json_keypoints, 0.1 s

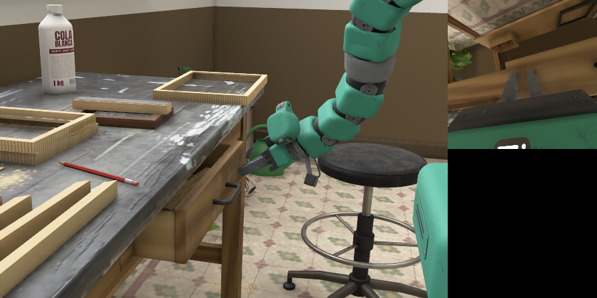R 488 513 37, 13 84 -53, -99 15 0, 21. Camera -686 281 432, 93 23 -28, 24 -97 2
{"arm": {"points": [472.8, 412.4, 101.0, 508.2, 509.5, 36.8, 467.8, 515.8, 36.9]}}

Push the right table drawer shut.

{"arm": {"points": [484.1, 441.9, 84.0, 508.6, 549.8, 33.2, 467.6, 551.4, 33.5]}}
